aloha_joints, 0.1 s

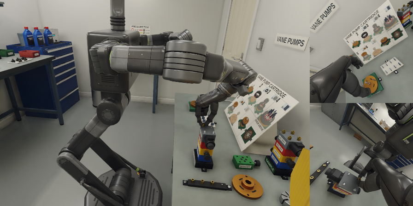R joints 102 40 -111 90 126 -101 -131, 390 -230 173, 1 -1 -100, -100 6 -1, 0, tips 14 37 124, 17 57 125, 6 44 67, -9 40 60, -21 40 54. L joints 94 58 -83 132 62 -85 73, 414 190 247, 0 0 -100, -100 2 0, 72, tips 15 -3 125, 23 -90 126, 6 -91 126, -10 -40 66, -22 -39 59. Torso joints 317. Base. Camera 245 -865 530, -7 91 -41, 99 9 4
[1.641, 1.014, -1.443, 2.304, 1.077, -1.482, 1.276, 0.76, 0.015, -0.003, 0.125, 0.023, -0.090, 0.126, 0.006, -0.091, 0.126, -0.010, -0.040, 0.066, -0.022, -0.039, 0.059, 1.783, 0.705, -1.938, 1.562, 2.198, -1.755, -2.280, 0.00, 0.014, 0.037, 0.124, 0.017, 0.057, 0.125, 0.006, 0.044, 0.067, -0.009, 0.040, 0.060, -0.021, 0.040, 0.054, 0.317, 0.000, 0.000, 0.000]

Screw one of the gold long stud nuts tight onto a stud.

[1.640, 1.014, -1.448, 2.304, 1.074, -1.480, 1.278, 0.76, 0.015, -0.002, 0.125, 0.023, -0.091, 0.126, 0.006, -0.091, 0.126, -0.010, -0.040, 0.066, -0.021, -0.039, 0.059, 1.784, 0.850, -1.936, 1.596, 2.310, -1.531, -1.896, 0.00, 0.017, 0.049, 0.120, 0.018, 0.046, 0.122, 0.006, 0.044, 0.065, -0.009, 0.040, 0.057, -0.021, 0.040, 0.052, 0.317, 0.000, 0.000, 0.000]
